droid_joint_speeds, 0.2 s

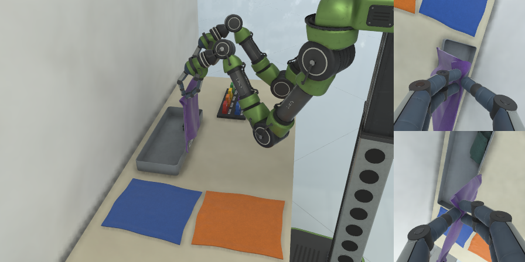R joints -3 25 119 26 -86 163, 633 -120 408, 32 21 -93, -78 -50 -38, 0, tips 0 -6 147, 12 8 147, -12 8 147. L joints -25 21 121 -39 -89 -155, 595 100 391, 35 14 -93, 87 31 38, 0, tips 0 11 146, 12 -6 147, -12 -7 147. Torso joints 718. Base. Camera 5 1274 1080, 36 -75 -55, -91 -40 -4

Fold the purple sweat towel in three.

[0.00, 0.00, 0.00, 0.00, 0.00, 0.00, 1.00, 0.000, 0.000, 0.000, 0.000, 0.000, 0.000, 0.000, 0.000, 0.000, 0.00, 0.00, 0.00, 0.00, 0.00, 0.00, 1.00, 0.000, 0.000, 0.000, 0.000, 0.000, 0.000, 0.000, 0.000, 0.000, 0.000, 0.000, 0.000, 0.00]
